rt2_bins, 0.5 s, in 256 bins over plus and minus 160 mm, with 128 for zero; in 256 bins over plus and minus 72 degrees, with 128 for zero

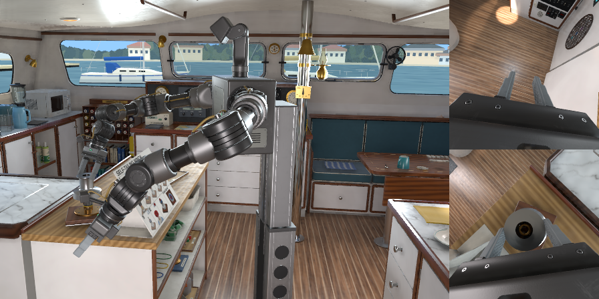R 674 -186 195, 35 32 -88, 66 -75 0, 78. L 592 499 191, 63 -11 -77, -17 -99 0, 37. Camera 404 1560 707, -18 -96 -23, -98 18 1

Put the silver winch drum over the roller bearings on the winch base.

0 128 128 109 128 128 128 102 128 128 128 128 128 128 169
